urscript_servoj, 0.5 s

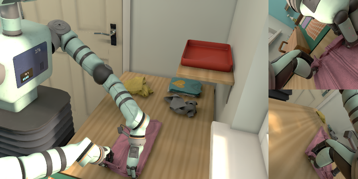R joints 57 56 -72 101 95 -40 -30, 458 -112 13, 15 4 -99, 8 99 6, 2, tips 14 37 100, 17 50 104, 3 52 104. L joints 74 1 -54 35 92 -59 -37, 573 -112 13, 14 6 -99, -9 99 5, 3, tips 13 -36 101, 17 -50 104, 3 -51 104. Torso joints 227. Base. Camera 728 -653 723, -25 82 -52, 95 31 2
servoj([0.9978, 0.9718, -1.2535, 1.7708, 1.6577, -0.6924, -0.5166]) # right
rq_move(250) # right
set_thumb([0.014, 0.037, 0.100]) # right
set_index([0.017, 0.050, 0.104]) # right
set_middle([0.003, 0.052, 0.104]) # right
servoj([1.2894, 0.0140, -0.9454, 0.6040, 1.6008, -1.0365, -0.6506]) # left
rq_move(247) # left
set_thumb([0.013, -0.036, 0.101]) # left
set_index([0.017, -0.050, 0.104]) # left
set_middle([0.003, -0.051, 0.104]) # left
set_torso([0.227])
set_base([0.000, 0.000, 0.0000])

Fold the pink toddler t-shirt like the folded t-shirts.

servoj([1.0024, 0.9572, -1.2575, 1.7630, 1.6467, -0.6946, -0.5029]) # right
rq_move(255) # right
set_thumb([0.017, 0.056, 0.091]) # right
set_index([0.017, 0.034, 0.097]) # right
set_middle([0.004, 0.042, 0.101]) # right
servoj([1.2809, 0.0267, -0.9459, 0.6204, 1.5992, -1.0398, -0.6482]) # left
rq_move(255) # left
set_thumb([0.016, -0.056, 0.091]) # left
set_index([0.016, -0.034, 0.097]) # left
set_middle([0.004, -0.041, 0.101]) # left
set_base([0.000, 0.000, 0.0004])
